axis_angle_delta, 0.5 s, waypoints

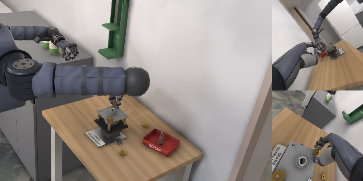R 541 -97 134, 0 0 -100, 22 97 0, 28, tips 15 25 125, 24 68 125, 6 68 125, -10 40 66, -22 39 59. L 501 222 201, 3 -64 -77, -3 77 -64, 0, tips 32 -78 95, 29 -109 121, 6 -40 64, -10 -38 59, -22 -37 55. Camera -303 -1082 958, 61 62 -50, 76 -64 12

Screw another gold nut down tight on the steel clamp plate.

right position: 0.1 0.0 0.0; rotation: 0.00 -0.01 1.00 55.0; gripper: 2.7; thumb: -0.1 0.0 0.0; index: 0.0 0.0 0.0; middle: 0.0 0.0 0.0; ring: 0.0 0.0 -0.1; little: 0.0 0.0 0.0
left position: 0.1 -0.1 -0.1; rotation: -0.94 0.31 0.14 0.6; thumb: 0.0 -0.1 -0.1; index: 0.0 -0.1 0.1; middle: 0.0 0.1 0.0; ring: 0.0 0.0 0.0; little: 0.0 0.0 0.0
